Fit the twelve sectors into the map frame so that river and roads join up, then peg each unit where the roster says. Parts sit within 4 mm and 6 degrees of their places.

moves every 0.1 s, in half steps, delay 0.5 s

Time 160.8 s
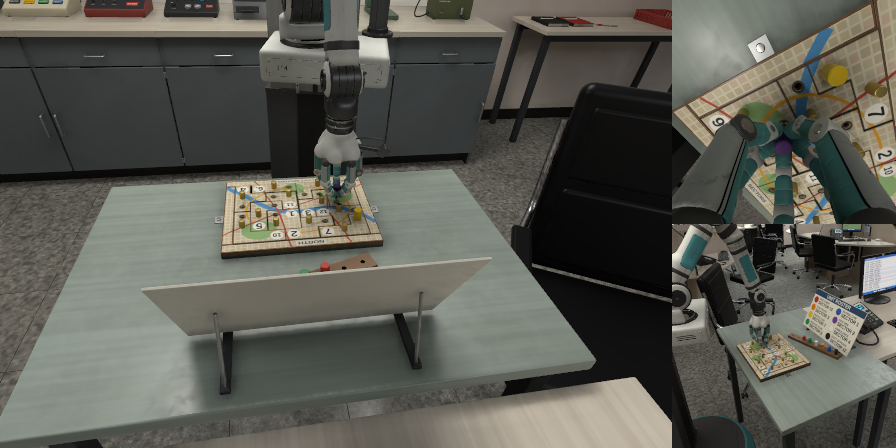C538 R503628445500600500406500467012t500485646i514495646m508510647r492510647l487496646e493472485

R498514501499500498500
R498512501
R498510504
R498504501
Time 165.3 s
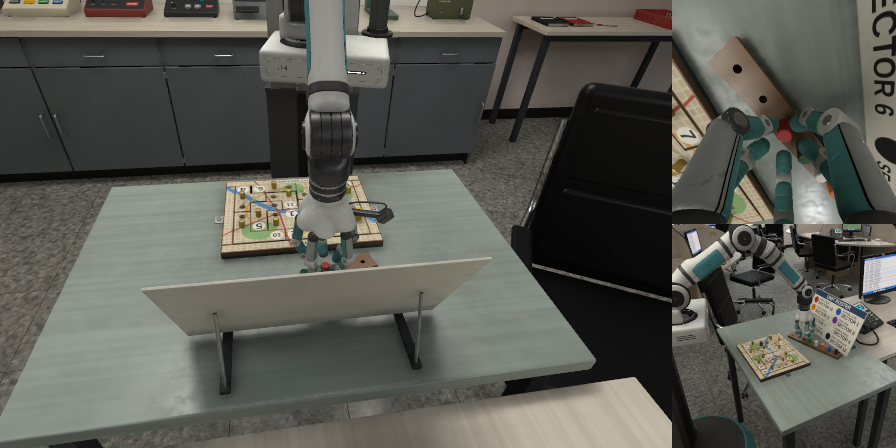C538 R498631386500600500411500454027t500479647i521493647m513518647r487517647l479493647e489498459

Rt500500499i499500499m498497499r500500499l506502499
Rt500505497i494502496m496495496r505493496l506501496
Rt500512494i486504491m492489491r510486491l513504491
Rt500517491i479507486m488483486r514481486l520506486
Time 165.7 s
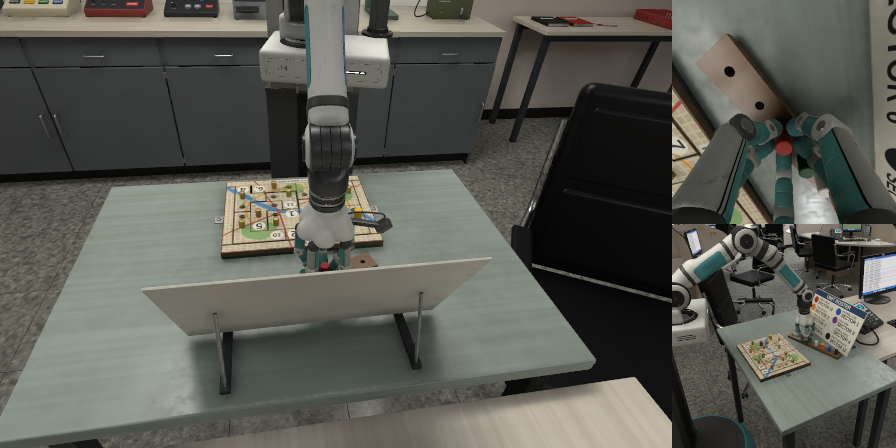C538 R498634386500600500411500454016t500484647i516495647m510514647r491513647l484495647e489500459

Ri478507486m487483487
hold
R498494501m488483487
R498482501
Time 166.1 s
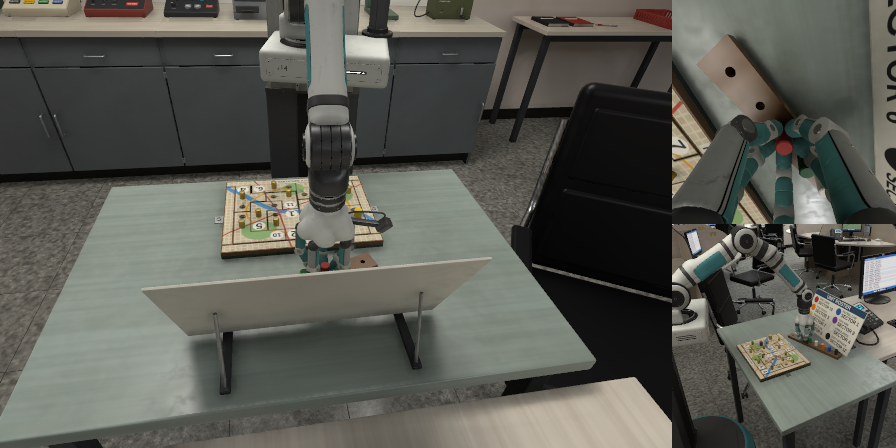C538 R498634386500600500411500454014t500485647i515495647m509512647r491512647l486495647e490500458

R497466503
R492454506
R483448514499498498500
R469454529
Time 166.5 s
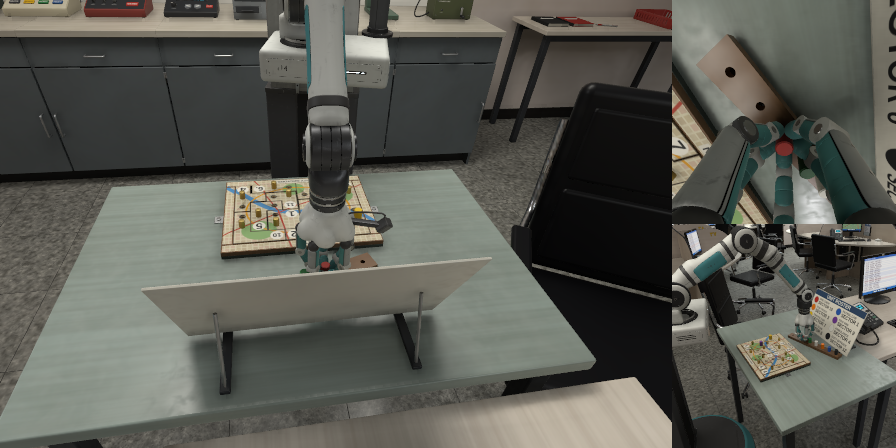C538 R498634386500600500411500454012t500486647i514496646m508512646r492511647l487496646e490500459

R454464542500496500500
R437478556501494502500
R425492566500494500500
R417498575500494500500
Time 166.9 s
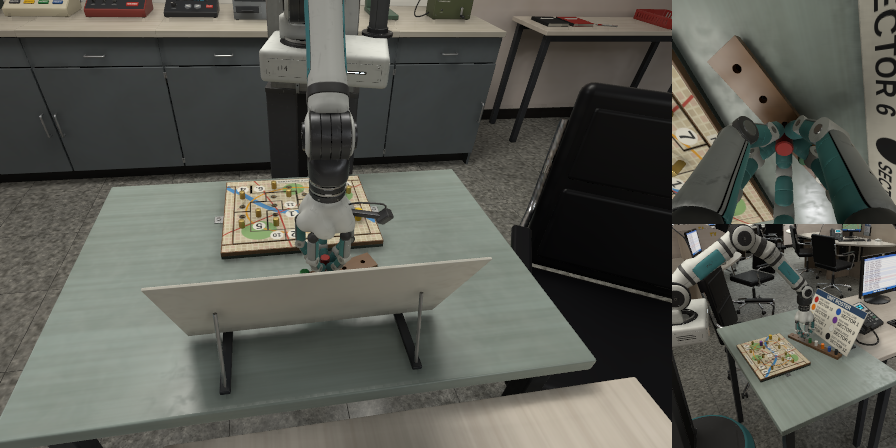C538 R497627387500600500411500453012t500486647i514496646m508512646r492511647l487496646e488493462

R411498580500492500500
R408498583501492502500
R409500582501492502500
R417500575500494500500
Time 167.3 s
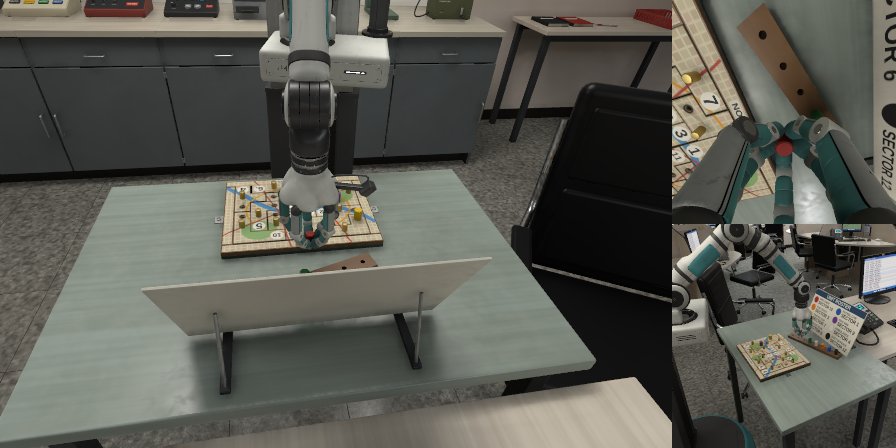C538 R486620396500600499413500450012t500486647i514496646m508512646r492511647l487496646e482484469

R429500565502494499500
R445506552i479505486l519507487
R459516538501498502500
R475532523500498503500
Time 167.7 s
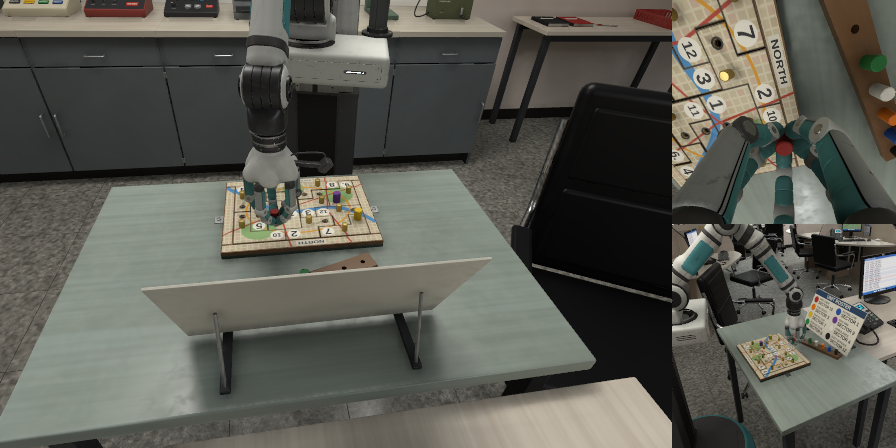C538 R467621413500600499416500446012t500486647i514496646m508512646r492511647l487496646e473477477

R488540513
R495528507
R498510501500500500500
hold
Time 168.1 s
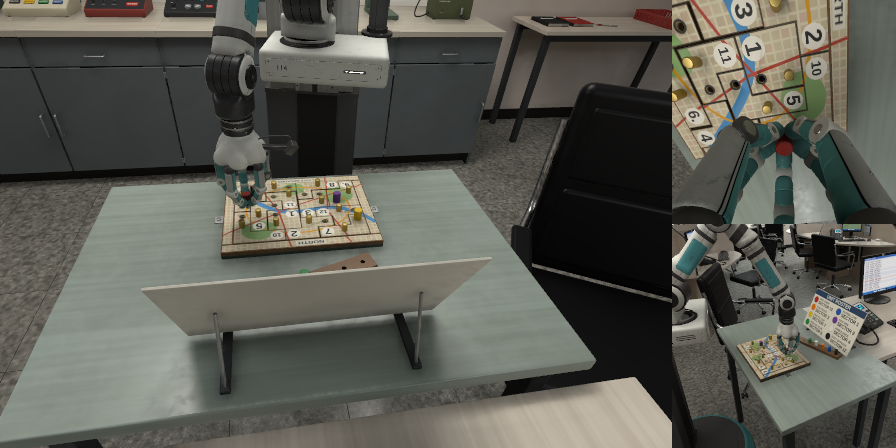C538 R452623426501600499418500443012t500486647i514496646m508512646r492511647l487496646e466475481

R500498503
hold
hold
R498504501
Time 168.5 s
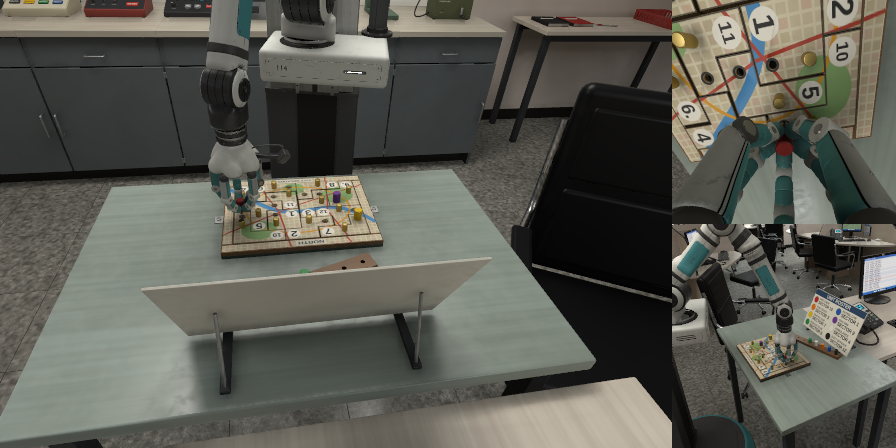C538 R451629428500600500418500442012t500486647i514496646m508512646r492511647l487496646e465478478

R500510503
R500512503
R500512503
R498512501
R498510501
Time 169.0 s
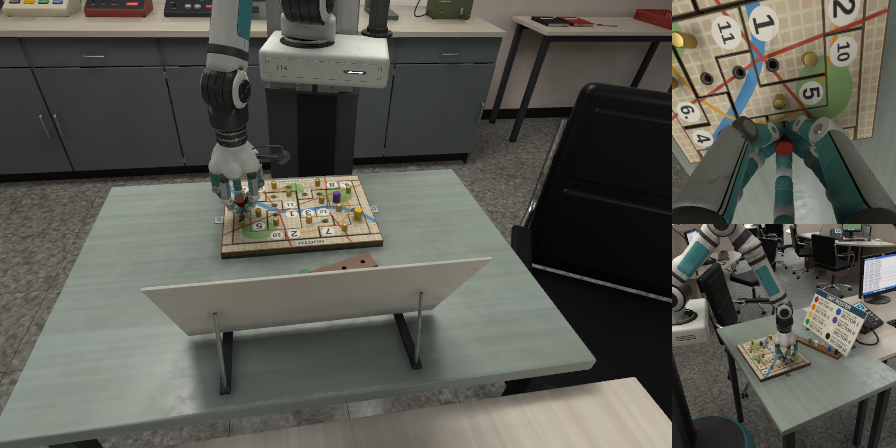C538 R451629428500600500418500442012t500486647i514496646m508512646r492511647l487496646e465478478

R500506503
hold
hold
hold
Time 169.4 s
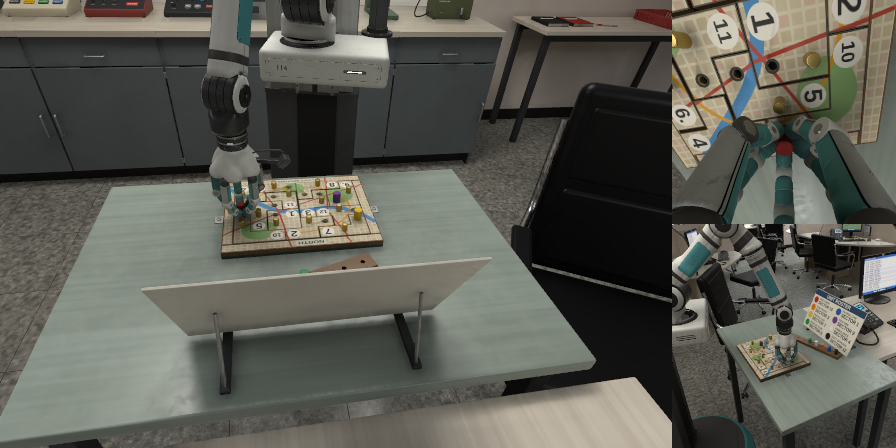C538 R451632428500600500418500442012t500486647i514496646m508512646r492511647l487496646e464480476

R498500501t500508496i489502494m494491494r507491494l510503494
R498502501t500501500i499500500m500499500r500499500l501500500
Rt500499500i501500500m500501500r500501500l499500500
Rm500501500r500501500
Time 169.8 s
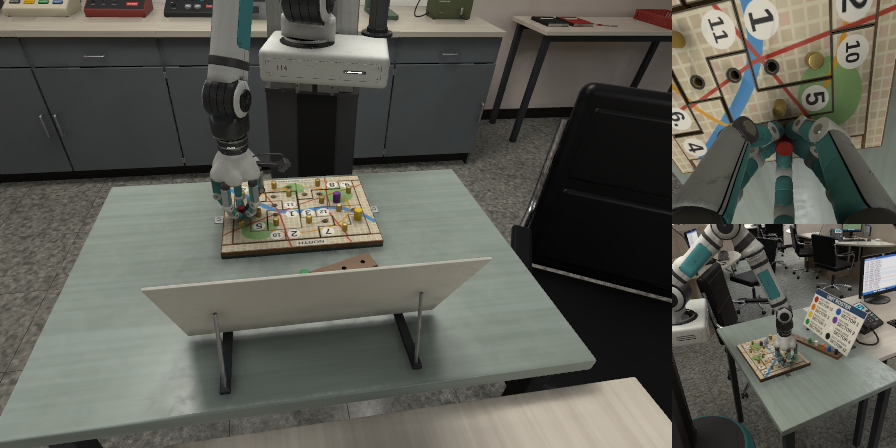C538 R451633428500600500418500442012t500486647i514496646m508512646r492511647l487496646e464481475

R501500502t500499499i500500499m500501499r500501499l499500499
R501498502i501500499m501501499r499501499
R498494501t500495499i504498499m503504499r497504499l495498499
R498488501t500491500i509497500m505507500r494507500l491497500
R500470503i508497500
R501454502i505498501m503504501l495498501
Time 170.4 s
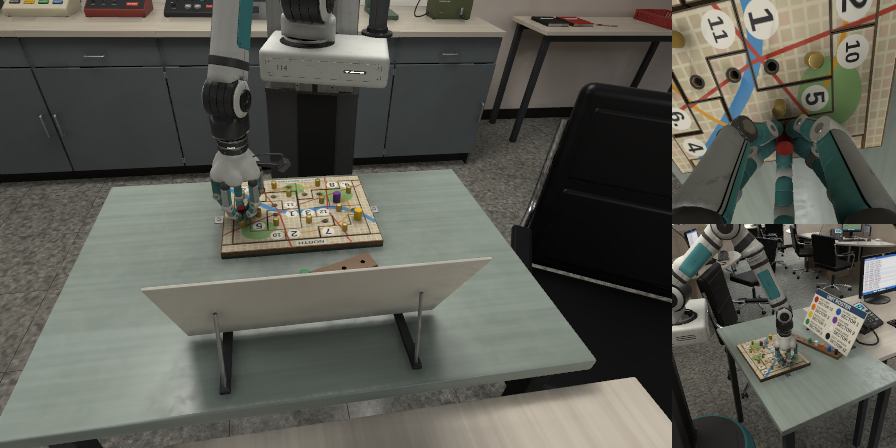C538 R451633428500600500418500442016t500484647i516495647m509513647r491513647l485496647e464481475

R503458495
R510472487
R522486471500502500500
R535496458500504500500
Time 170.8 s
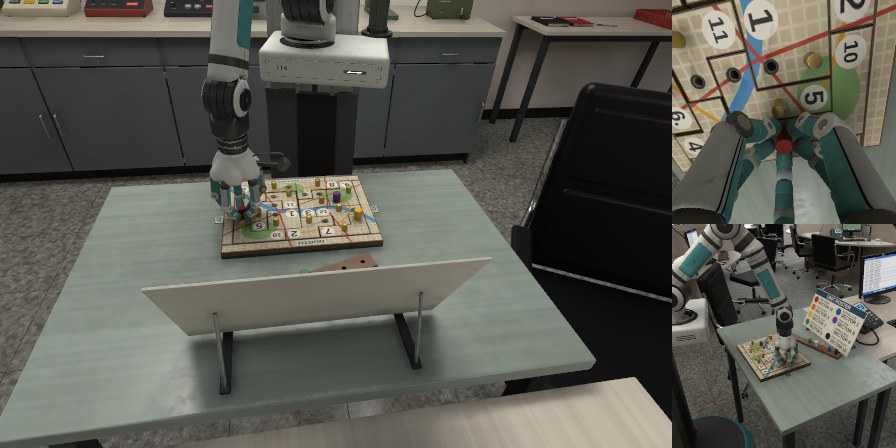C538 R451631428500600500418500442028t500478646i521493646m513518646r488517646l480494646e465479477

R548500442500506500500
R557498428500506500500
R567498418499506498500
R571498414499506498500
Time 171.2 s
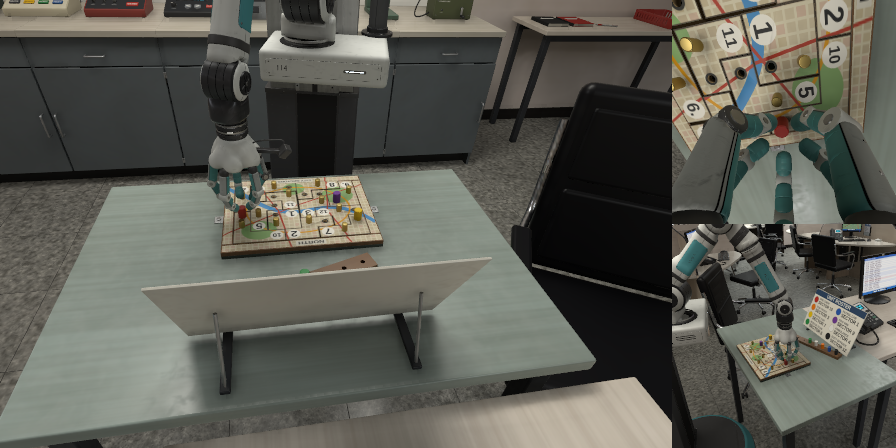C538 R453624426500600499418500442034t500475647i524492647m514520646r485520647l477492646e467476479

R571498411500508500500
R570498412500508500500
R563498420499506498500
R555498432499504498500
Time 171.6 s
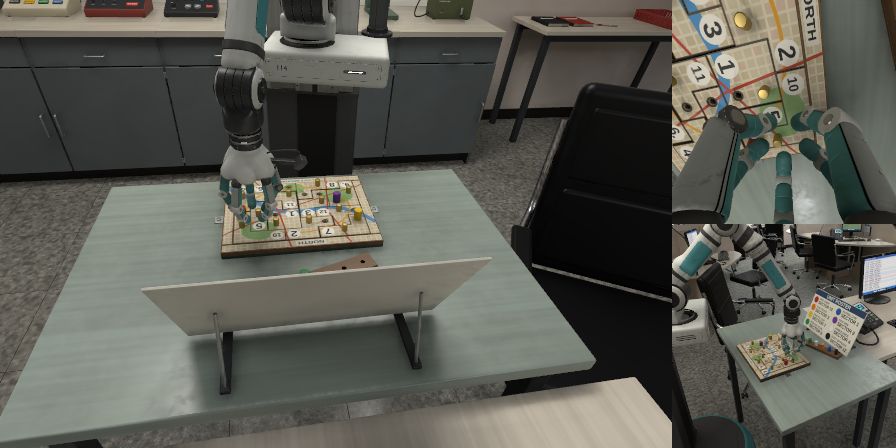C538 R464624412500600500416500446035t500475647i524492647m514520646r485520647l476492646e473482473

R543504448499504498500
R530512461
R518512477497502500500
R508506488
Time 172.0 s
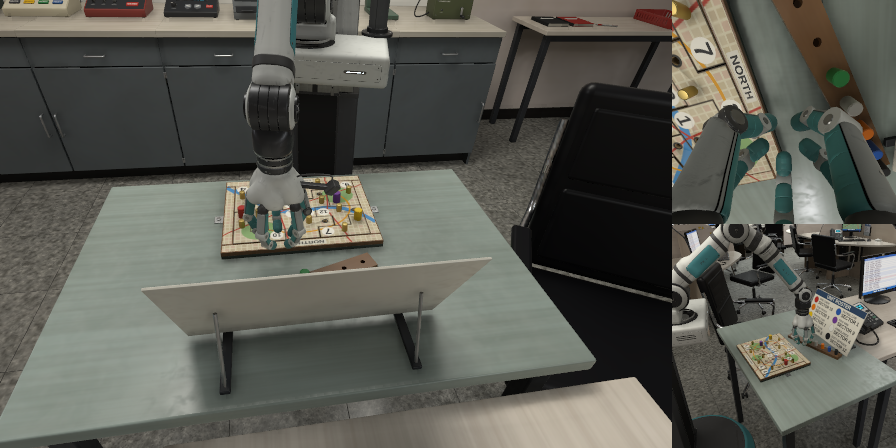C538 R479624393500600500413500450035t500475647i524492647m514520646r485520647l477492646e481491464

R500502497
hold
hold
hold
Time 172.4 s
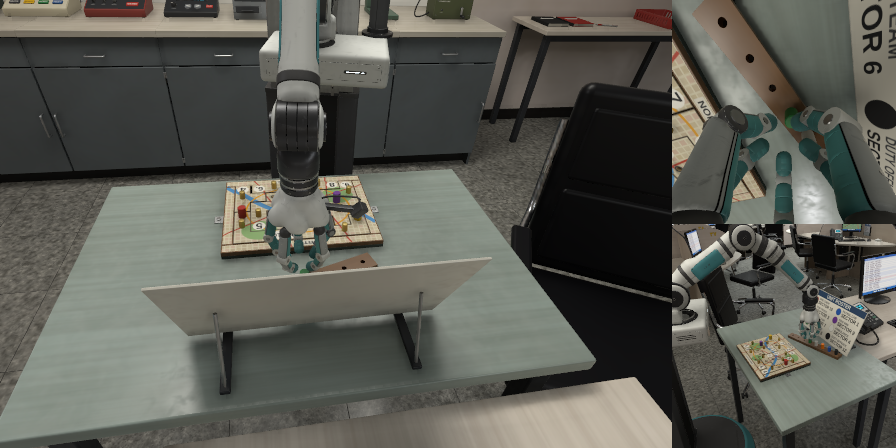C538 R488626382500600500412500452035t500475647i524492647m514520646r485520647l477492646e484497459

R498514501t500504500i496501500m498497500r502497500l503501500
R500530503t500505500i495502500m497496500r503496500l504501500
R500534503t500505500i495502500r503496500l504501500
R500526503t500505500i494502500m497496500r503496500l505501500
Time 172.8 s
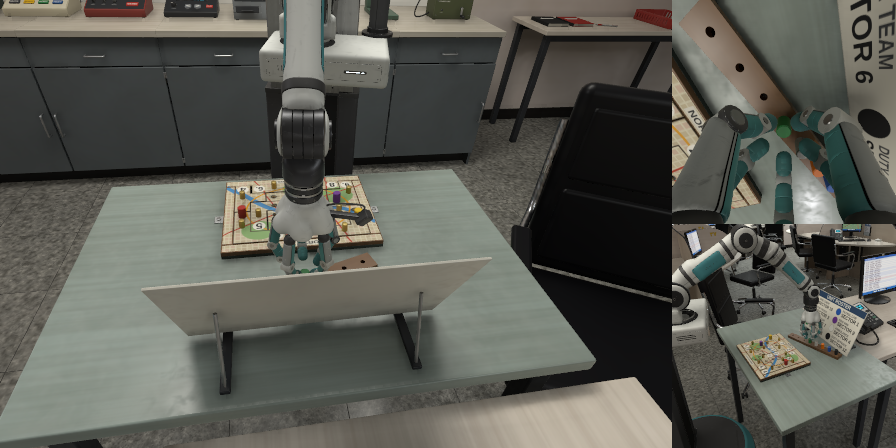C538 R489627381500600500412500453035t500475647i524492647m514520646r485520647l477492646e485498459

R497514503t500505500i494502500m497496500r503496500l505502500
Rt500505500i494502500m497496500r503496500l505502500
Rt500505500i494502500m497495500r504495500l505502500
Rt500505500i494502500m497495500r504495500l505502500
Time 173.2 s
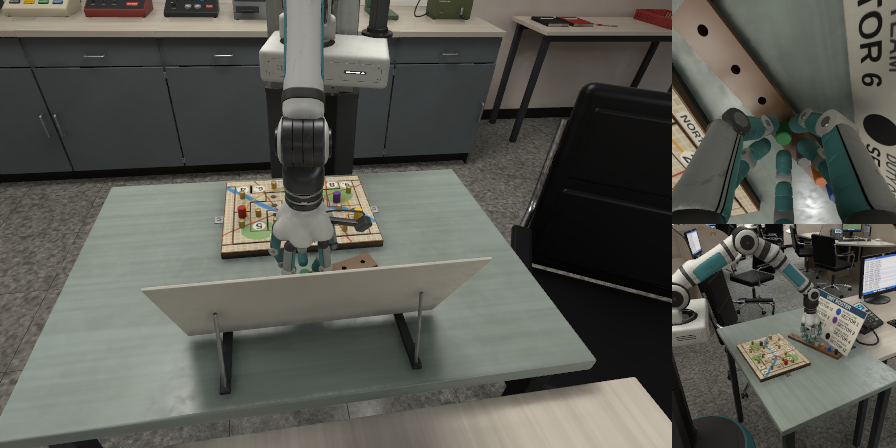C538 R489632381500600500412500453027t500479647i520494647m512517647r487517647l480493647e485501457

Rt500501499i497501498m499499499r501498499l501500499
Rt500506496i490503494m495493495r506492494l509503495
Rt500512492i482506488m490486489r511486488l516505489
Rt500516491i478507485m487482486r514482485l521507486
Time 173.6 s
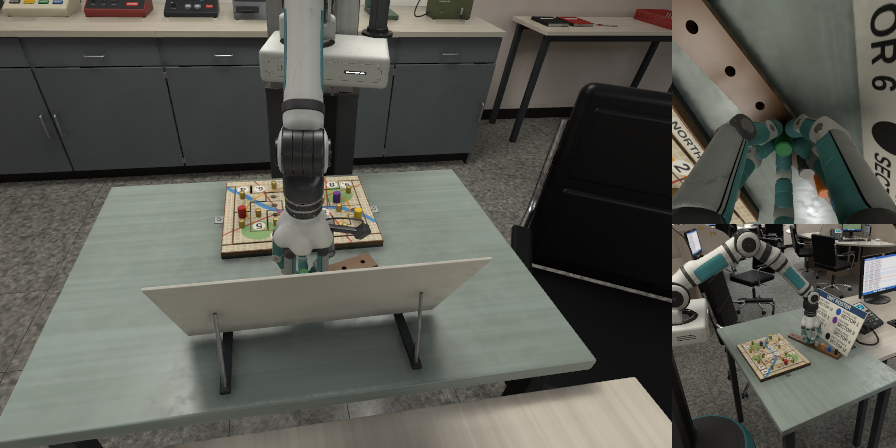C538 R489634381500600499412500453016t500485647i515495648m509513647r490513647l484495647e485502457

Rt500515491m488483487r513482486
Rl520506487
R498494501
R498482501
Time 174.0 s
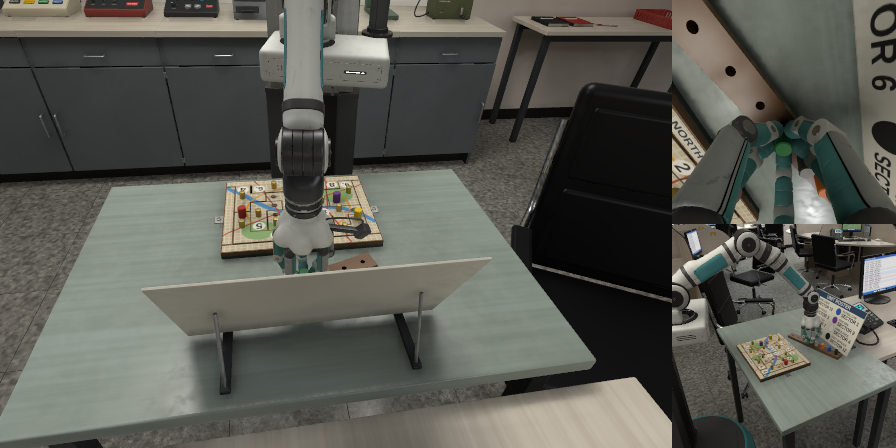C538 R489634381500600499412500453013t500486646i513496647m508512646r491512647l486495646e485502457

R500466503
R499454511
R495450522502502499500
R489454543502504499500
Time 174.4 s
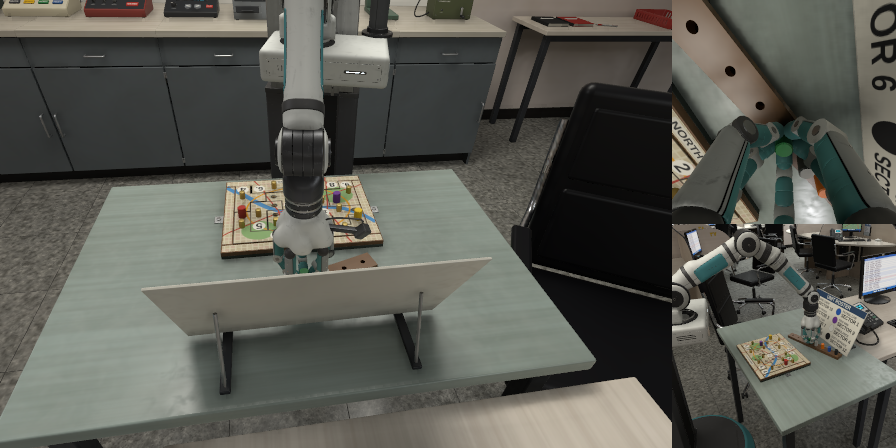C538 R489634381500600499412500453012t500486646i513496647m508511646r492512646l486496646e485502457

R485462563500506500500
R483478585500506500500
R480492603500508500500
R477498616500510500500
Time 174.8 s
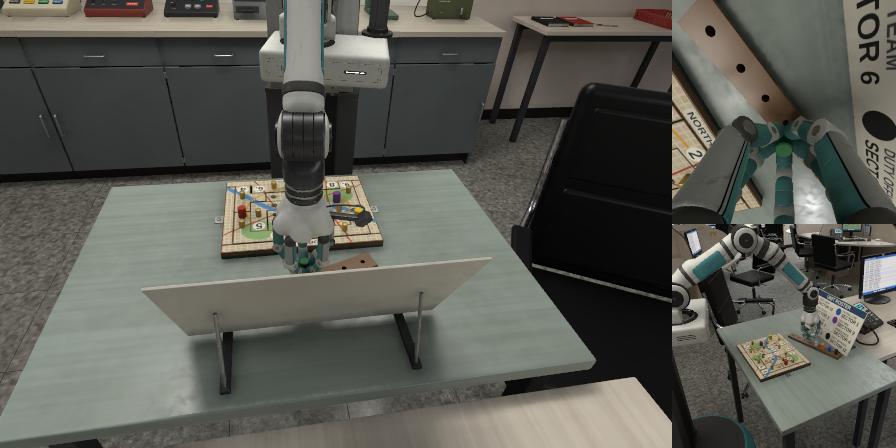C538 R488624384500600500411500454012t500486646i513496647m508511646r492512646l486496646e484496461

R475498623503510500500
R477498627503510500500t500514492r511482487
R475498628500510500500
R475498628500510500500
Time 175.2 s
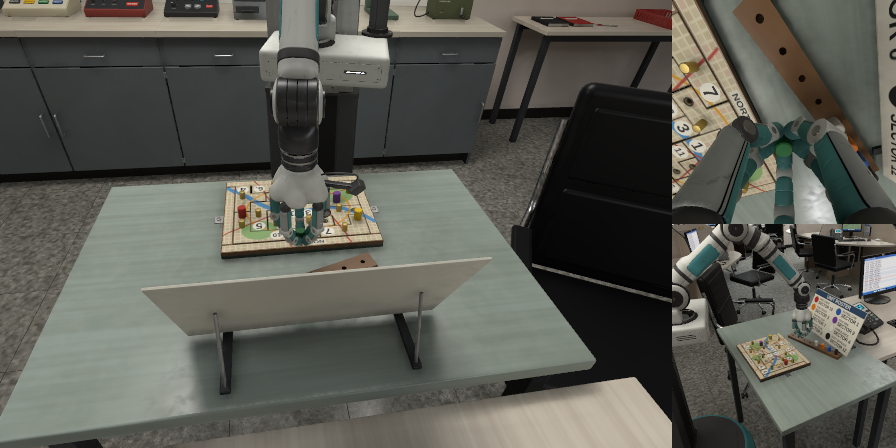C538 R485621400500600499409500458012t500486646i513496647m508511646r492512646l486496646e483483470

R475500626502510499500
R476500614503508500500
R479500599501506502500
R484506577500506500500m487485488
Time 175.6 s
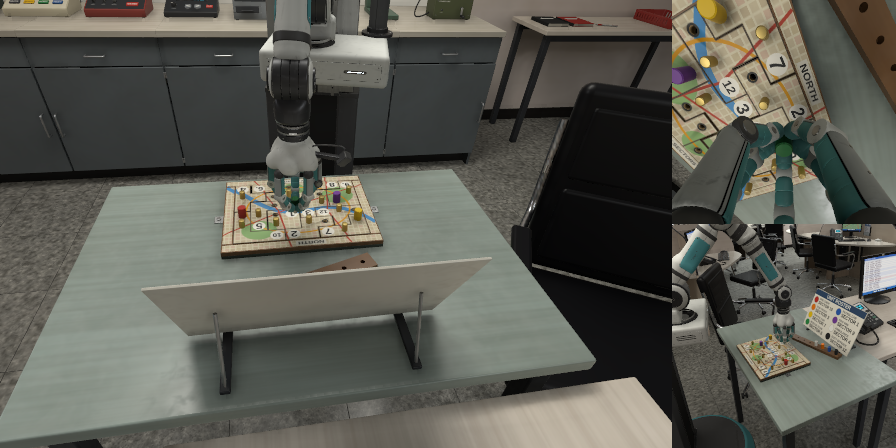C538 R480621427500600499406500465012t500486646i513496647m508511646r491512646l486496646e480473483

R490516556
R493532535503504500500
R496542519
R498530510
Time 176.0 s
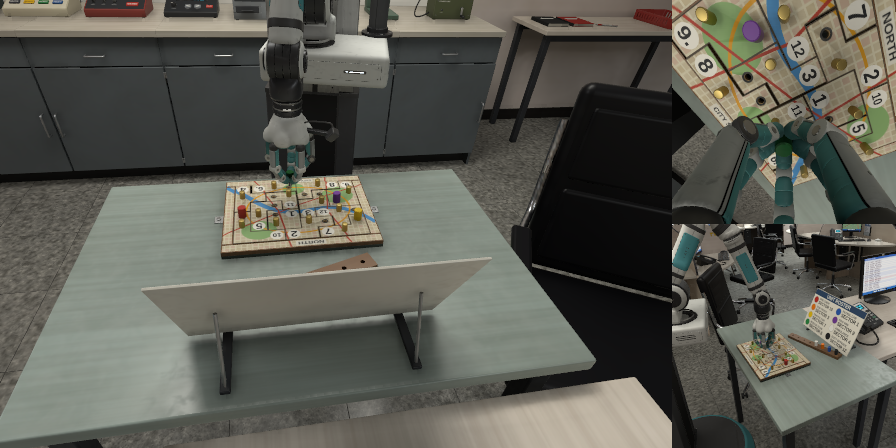C538 R475621451500600499405500470012t500486646i513496647m508511646r491512646l486496646e478466494

hold
hold
hold
R500506500
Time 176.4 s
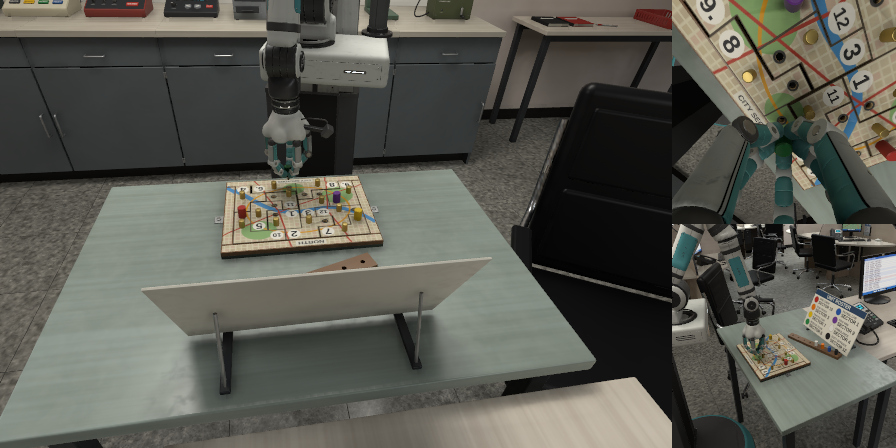C538 R474628459500600500404500473012t500486646i513496647m508511646r491512646l486496646e476468490

R499514498
R499516498
R498514501
R500512503
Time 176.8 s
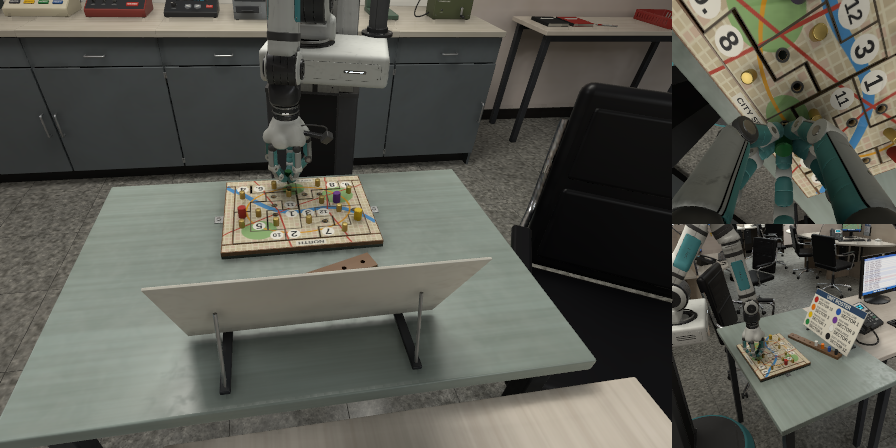C538 R474628460500600500404500473012t500486646i513496647m508511646r491512646l486496646e476468489

R498510501
hold
hold
hold
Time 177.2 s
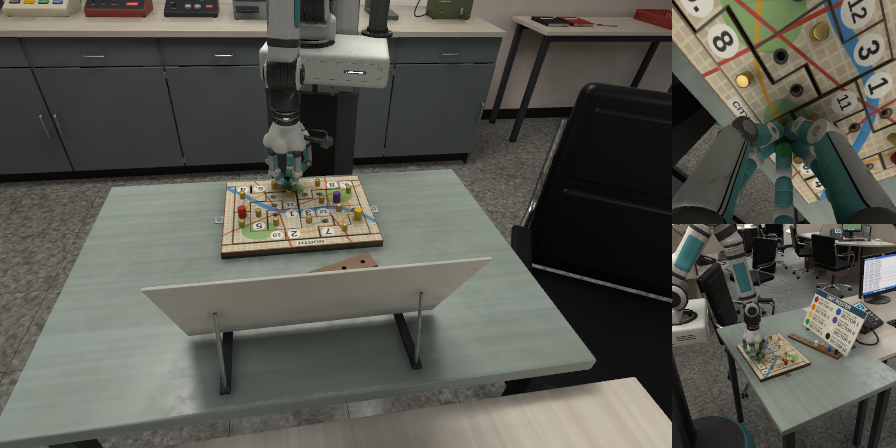C538 R474632459500600500404500473012t500486646i513496647m508511646r491512646l486496646e476471485

R500502503t500511494i484506490m491488491r509486490l516504491
Rt500504498i494502497m497496497r503495497l505501497
Rt500499500i501500500m500501500r500501500l499500500
hold
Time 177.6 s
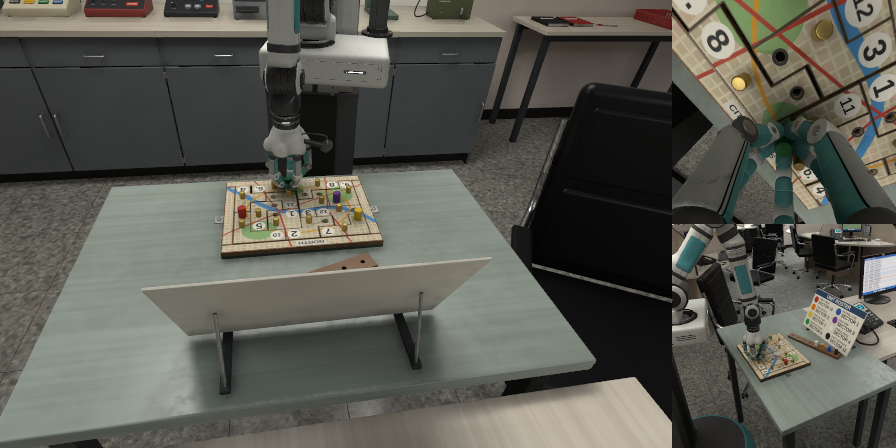C538 R474633459500600500404500473012t500486646i512496647m508511646r491512646l486496646e476472484

Rt500499500i501500500m500501500r500500499
R498498501t500499500r500500499l499500500
R498494501t500497500i502499500m502502500r498502500l497499500
R500488503t500493500i508497499m505505500r496505500l493498500
R498472504t500491500i510496499m506507500r495507500l492497500
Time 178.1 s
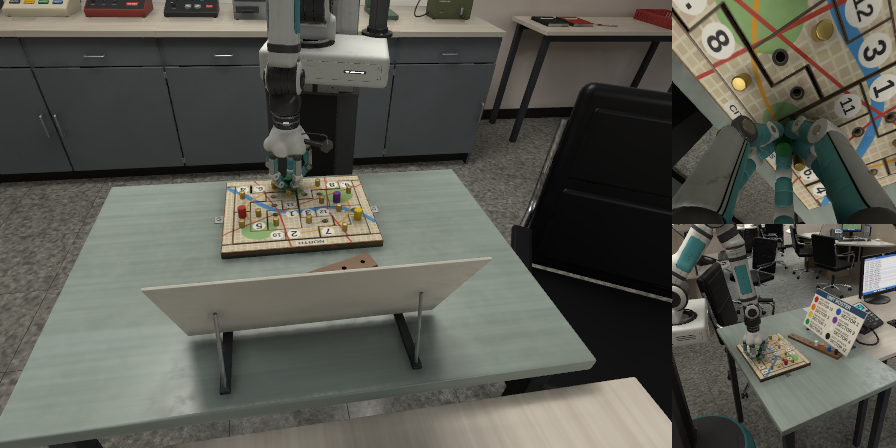C538 R474633459500600500404500473016t500485646i514496647m509513646r490514647l484495647e476472484

R498456501i508497500m504505500r496505500l494498500
R499456493t500497500r498503500l497499500
R500468482500498500500i501500500
R500484463500496500500
R502496446500496500500
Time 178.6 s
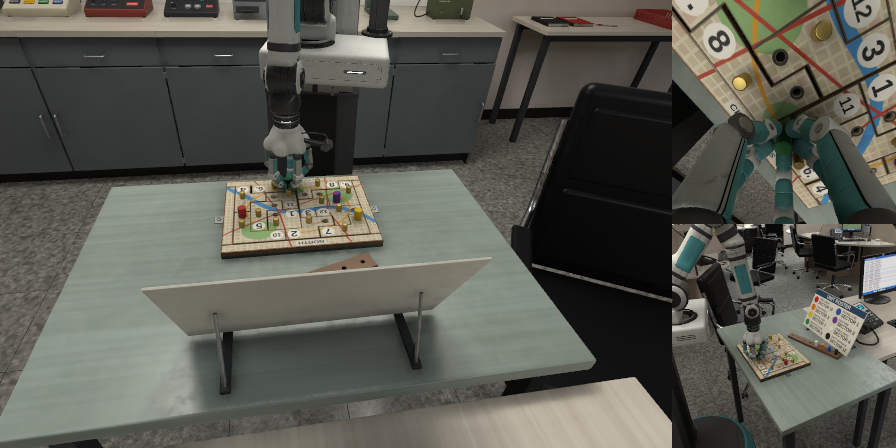C538 R474632459500600500404500473024t500480647i518494647m511516646r488516646l480494646e476470487

R503500426500494500500
R505498410500494500500
R504498397499492498500
R506500390499492498500
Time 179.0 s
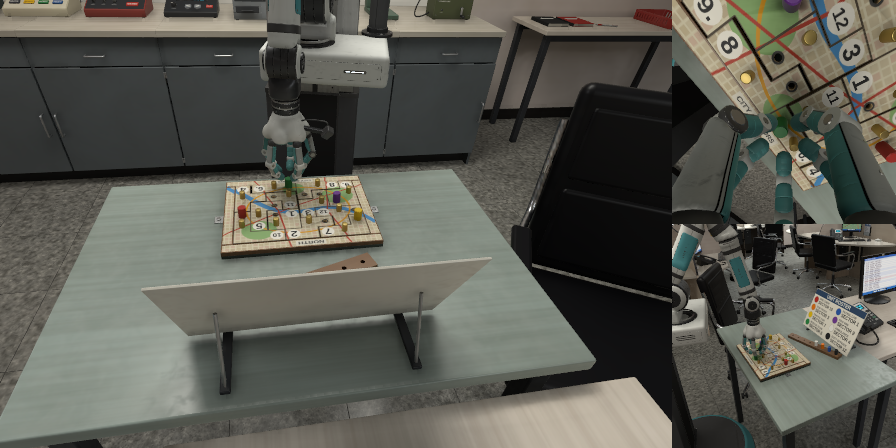C538 R474624456500600500404500472034t500475647i524492647m514520646r485520646l476492646e477467492

R505500388500490500500
R505498388498490501500
R505496388497492500500
R506496390497492500500
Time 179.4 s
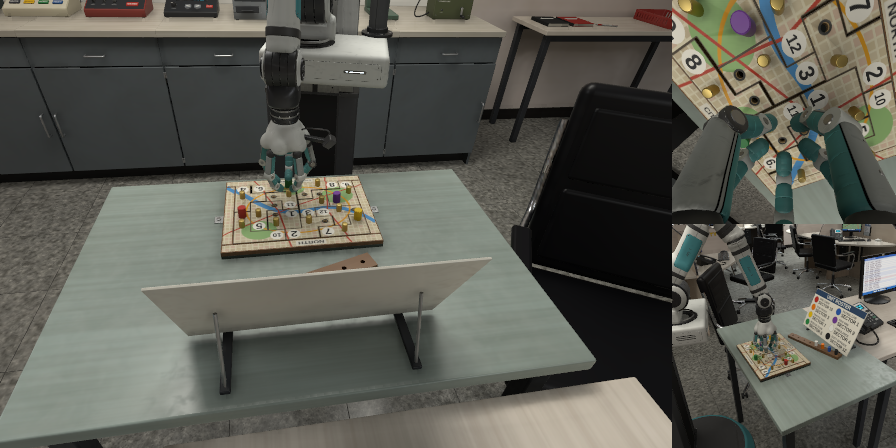C538 R475624439500600500405500468034t500475647i523492646m514520646r485520646l476492646e478471484

R506498390499490498500
R506498390499490498500
R504498400497492500500
R503500414498494501500
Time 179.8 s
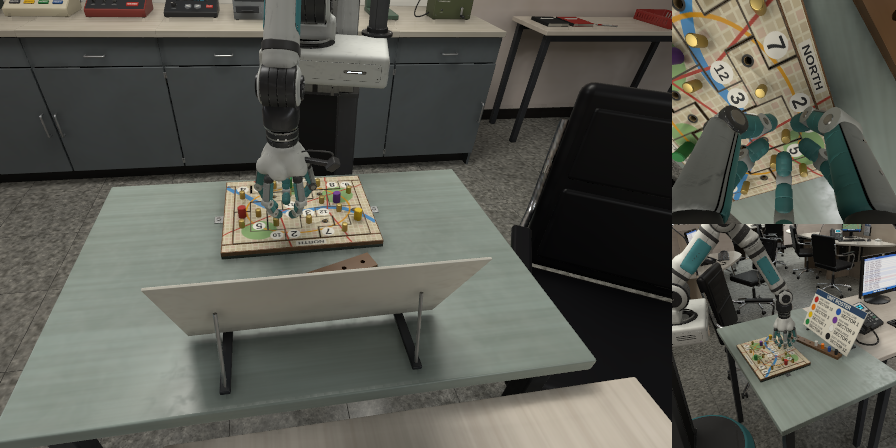C538 R477624415500600500408500462034t500475647i523492646m514520646r485520646l476492646e479480473

R503506435498494501500
R501512452
R500512472499498498500
R500506487
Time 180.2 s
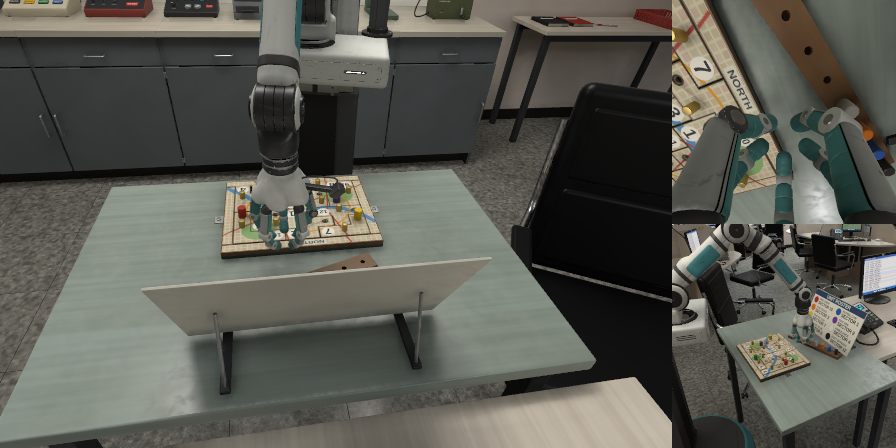C538 R478624391500600500411501455034t500475647i523492646m514520646r485520646l476492646e480492463

R499502496
hold
hold
hold
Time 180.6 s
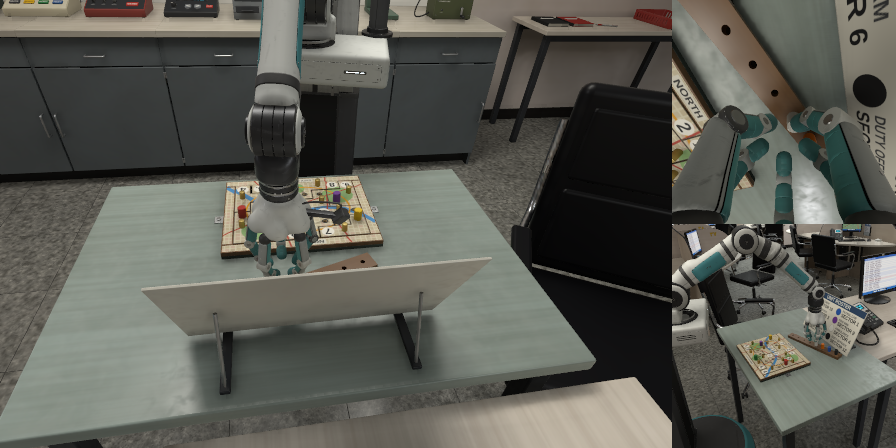C538 R479626377500600500412500452034t500475647i523492646m514520646r485520646l476492646e480501457

R498510501t500504500i497501500m498498500r502497500l503501500
R498524501t500505500i496501500m497496500r503496500l504501500
R498528504t500505500i496501500l504501500
R498520504t500505500i496501500m497496500r503496500l505501500
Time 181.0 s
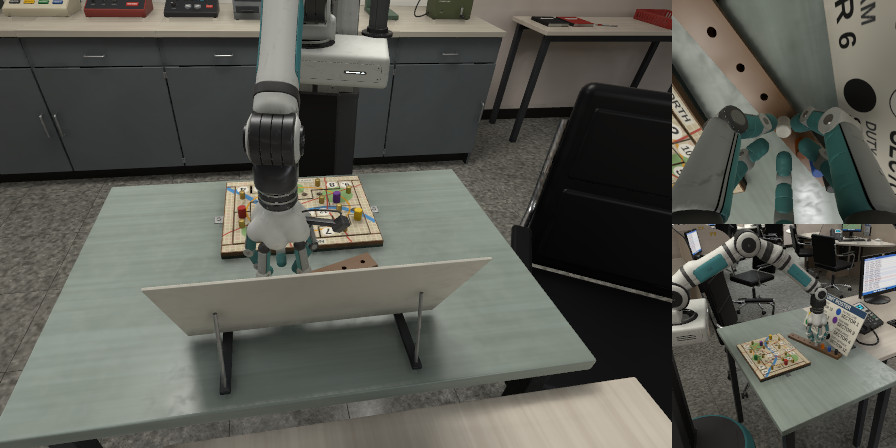C538 R479627376500600500412500452034t500475647i523492646m514520646r485520646l476492646e480502457

R498510504t500505500i496501500m497496500r503496500l505501500
R498502501t500505500i496502500m497496500r503496500l505502500
Rt500505500i495502500m497496500r503496500l505502500
Rt500505500i495502500m497496500r503496500l505502500
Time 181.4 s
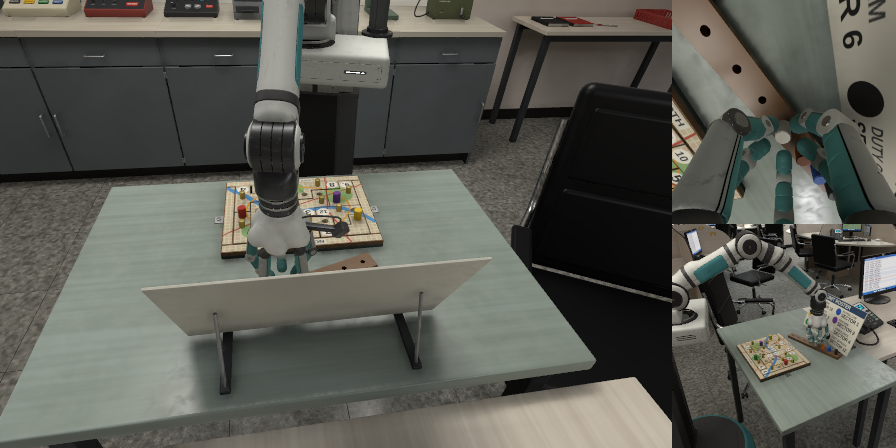C538 R479631376500600500412500452026t500480647i520493646m512517647r487517647l479493647e480504456

Rt500500499i495501500m500499500r500499500l505502500
Rt500502499i499500499m498498499r502498499l502501499
Rt500508496i491503495m494491494r506491494l509503494
Rt500514493i484505490m489484489r511485489l517505489
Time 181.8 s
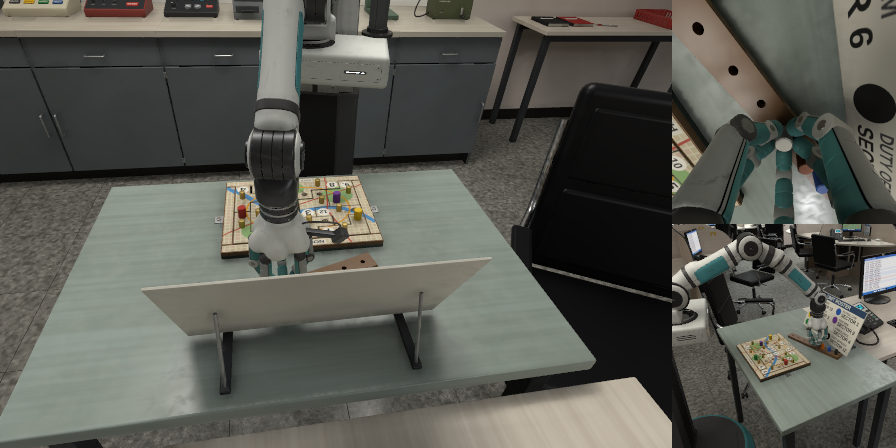C538 R479632376500600500412500452016t500485647i516495647m509513647r490514647l484495647e480505455

Rt500517490i479507486m486481485r514481485l521507485
Rl520507486
R498494501
R498482501t500515491r513482486l520506487
R498466504i481506487
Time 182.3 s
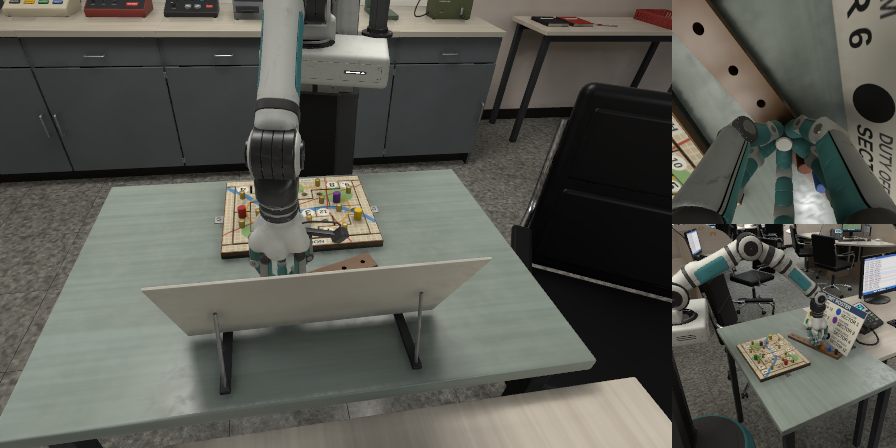C538 R479632376500600500412500452014t500486647i514496647m509512647r491513647l486496647e480505455

R495454510
R490450519498498501500
R482460534
R476474549500496500500
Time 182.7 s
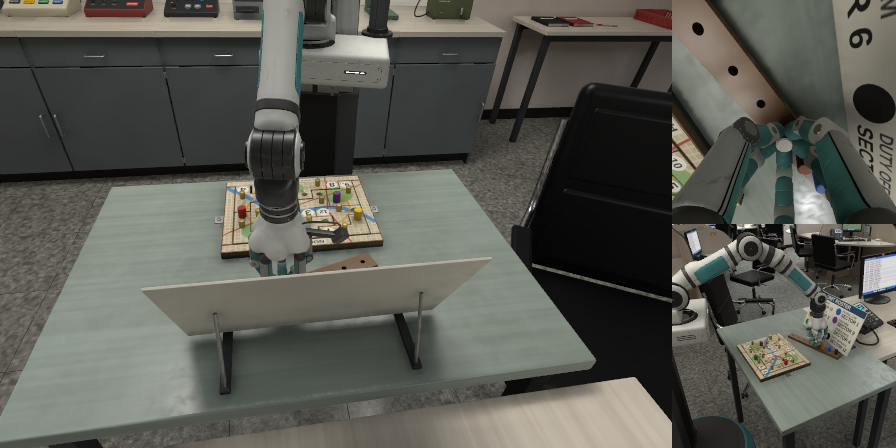C538 R479632376500600500412500452013t500487647i513496646m508512647r492512647l487496646e480504456

R466488565502494499500
R461494580502494499500
R455498593500494500500
R452498598500494500500
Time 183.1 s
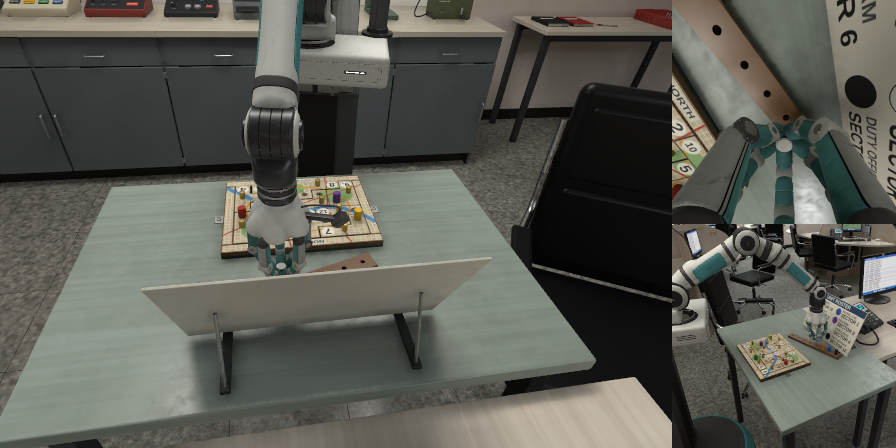C538 R478623378500600499413499451013t500487647i513496646m508512647r492512647l487496646e479496460

R450498599500494500500
R450498599501494502500
R450500599501494502500
R452500598502492499500
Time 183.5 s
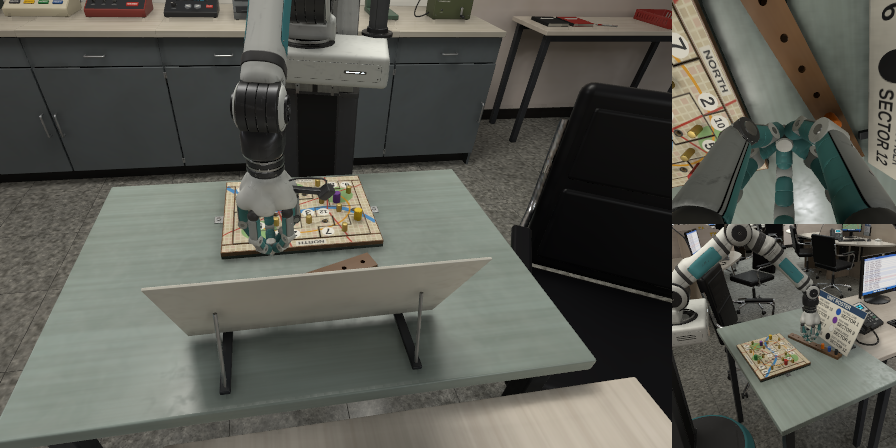C538 R471621393500600499414500448012t500487647i513496646m508512647r492512647l487496646e475486468

R457498589502494499500
R462500576501494502500
R471506561501496502500
R478514545
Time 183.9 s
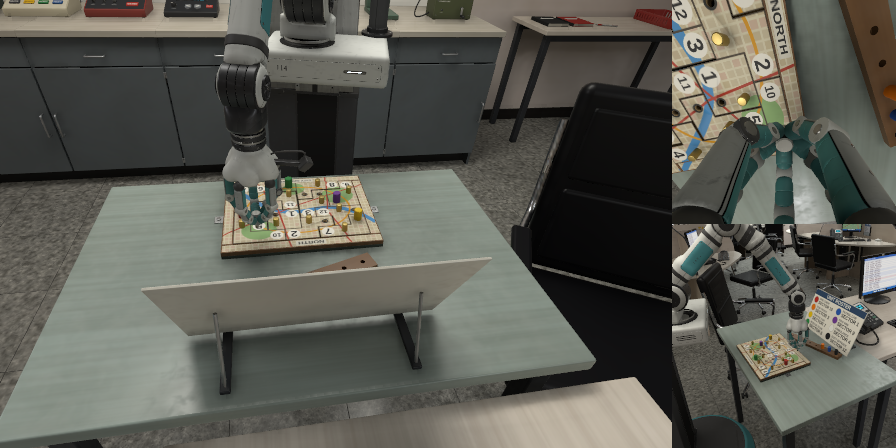C538 R460621414500600499417499444012t500487647i513496646m508512647r492512647l487496646e470477478

R486526527500498500500
R492532515
R496522508
hold
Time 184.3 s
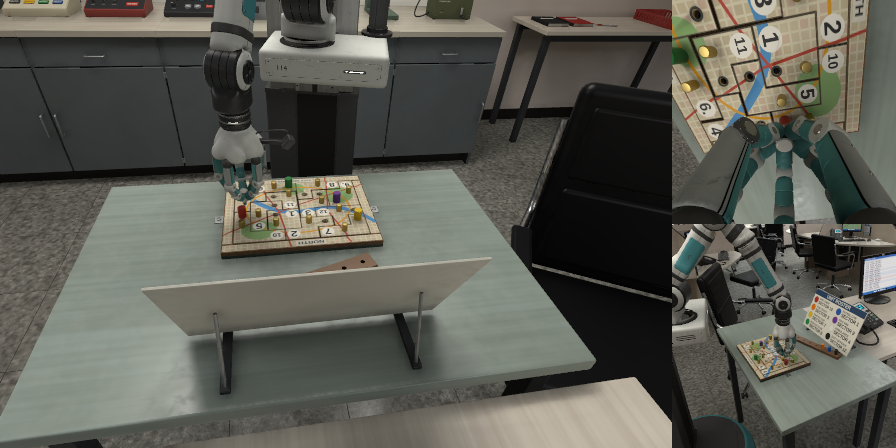C538 R451621433500600499420500440012t500487647i513496646m508512647r492512647l487496646e466472485

hold
hold
hold
hold
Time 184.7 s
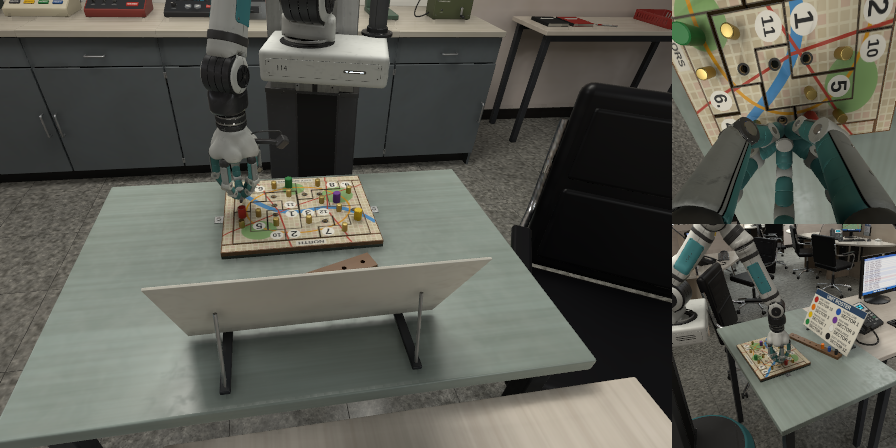C538 R449627437500600499420500439012t500487647i513496646m508512647r492512647l487496646e464474483

hold
R501500502
hold
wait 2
R500504500
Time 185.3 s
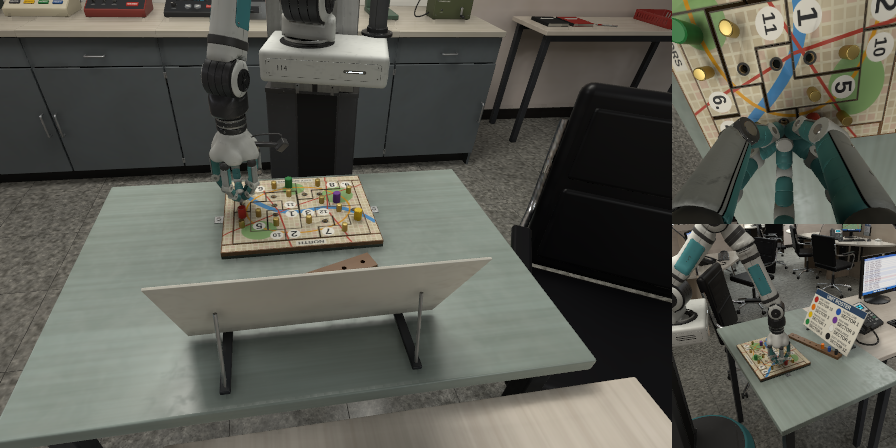C538 R449627437500600499420500439012t500487647i513496646m508512647r492512647l487496646e464474483

R501510502
R501514502m487481485r512482487l519506488
R501514502
R498512501
R498510501
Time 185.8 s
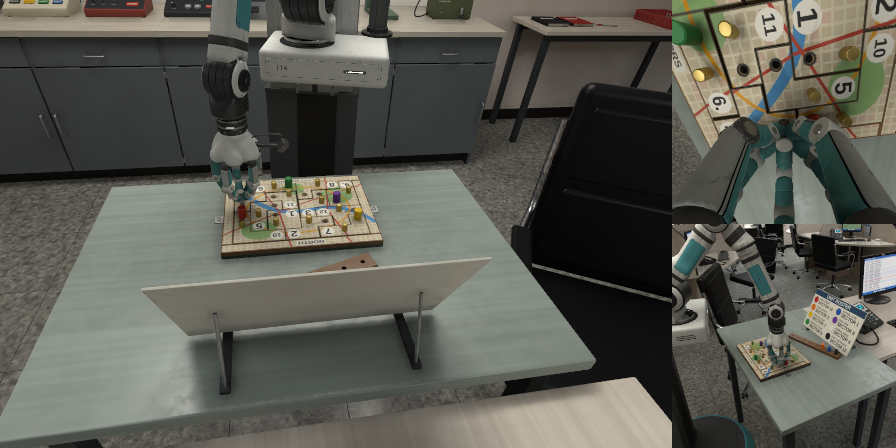C538 R449628437500600499420500439012t500487647i513496646m508512647r492512647l487496646e464475482

R498504501500500500500
hold
hold
R500502503t500512494i485505491m490485490r509486491l515505491
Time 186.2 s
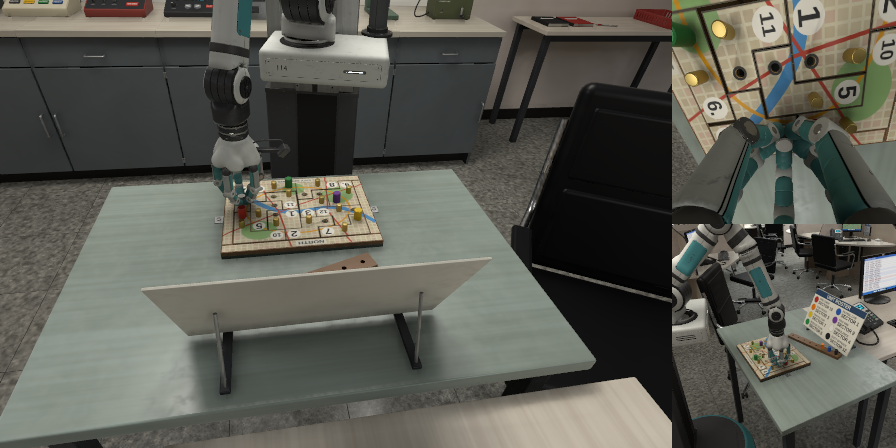C538 R450631437500600500420500439012t500487647i513496646m508512647r491512647l487496646e463477480

Rt500504498i495502497m496495497r503495497l505502497
Rt500499500i501500500m500501500r500501500l499500500
hold
Rt500499500m500500499r500501500
R500498503i501500500m501500500r499500500l499500500
R498494501t500497500i503499500m502502500r498502500l497499500
R498492501t500496499i504498499m503503499r497503499l496498499
